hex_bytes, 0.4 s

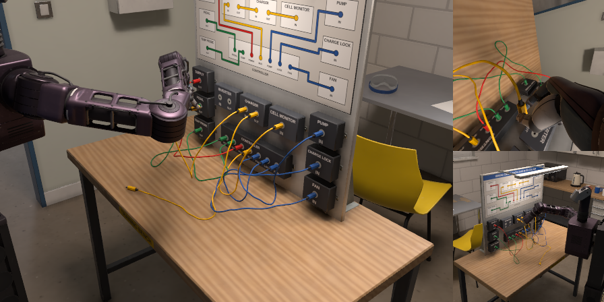R -100 501 1319, 65 74 18, -54 29 79, 3, tips 15 27 104, 14 47 105, 5 38 53, -9 36 47, -18 35 43. Base. Camera 1568, 0 45 89, 100 0 0

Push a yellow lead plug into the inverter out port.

586917AE47868007E8FFF800800800800800800800800800800800800800800800800800800
